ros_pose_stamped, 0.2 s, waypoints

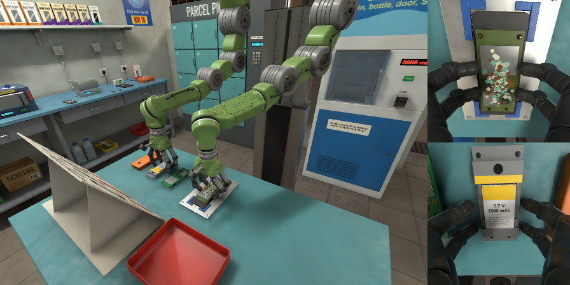R 568 -255 875, 2 0 -100, 1 -100 0, 61, tips 18 -39 146, 18 38 146, -18 39 146, -18 -38 146. L 587 4 874, 0 -1 -100, 1 -100 1, 43, tips 18 30 131, 18 -29 130, -18 -29 130, -18 29 130. Base. Camera 991 345 1357, -69 -54 -48, -59 81 -5
right_pose: {position: {x: 0.5680, y: -0.2553, z: 0.8753}, orientation: {x: -1.000, y: -0.004, z: -0.011, w: 0.002}}
right_gripper: {position: 0.0609}
right_thumb: {thumb_x: 0.0185, thumb_y: -0.0387, thumb_z: 0.1464}
right_index: {index_x: 0.0184, index_y: 0.0383, index_z: 0.1463}
right_middle: {middle_x: -0.0184, middle_y: 0.0387, middle_z: 0.1464}
right_ring: {ring_x: -0.0184, ring_y: -0.0383, ring_z: 0.1463}
left_pose: {position: {x: 0.5868, y: 0.0043, z: 0.8744}, orientation: {x: 1.000, y: 0.006, z: 0.001, w: 0.003}}
left_gripper: {position: 0.0431}
left_thumb: {thumb_x: 0.0183, thumb_y: 0.0299, thumb_z: 0.1307}
left_index: {index_x: 0.0184, index_y: -0.0292, index_z: 0.1303}
left_middle: {middle_x: -0.0184, middle_y: -0.0292, middle_z: 0.1303}
left_ring: {ring_x: -0.0184, ring_y: 0.0291, ring_z: 0.1303}
base: {forward: 0.0000, left: 0.0000, turn_left: 0.000}

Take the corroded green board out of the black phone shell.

right_pose: {position: {x: 0.5681, y: -0.2552, z: 0.8752}, orientation: {x: -1.000, y: -0.004, z: -0.011, w: 0.002}}
right_gripper: {position: 0.0613}
right_thumb: {thumb_x: 0.0185, thumb_y: -0.0391, thumb_z: 0.1464}
right_index: {index_x: 0.0184, index_y: 0.0386, index_z: 0.1463}
right_middle: {middle_x: -0.0184, middle_y: 0.0386, middle_z: 0.1464}
right_ring: {ring_x: -0.0184, ring_y: -0.0390, ring_z: 0.1463}
left_pose: {position: {x: 0.5861, y: 0.0044, z: 0.8747}, orientation: {x: 1.000, y: 0.006, z: 0.001, w: 0.003}}
left_gripper: {position: 0.0281}
left_thumb: {thumb_x: 0.0183, thumb_y: 0.0237, thumb_z: 0.1291}
left_index: {index_x: 0.0184, index_y: -0.0217, index_z: 0.1285}
left_middle: {middle_x: -0.0184, middle_y: -0.0214, middle_z: 0.1287}
left_ring: {ring_x: -0.0184, ring_y: 0.0216, ring_z: 0.1284}
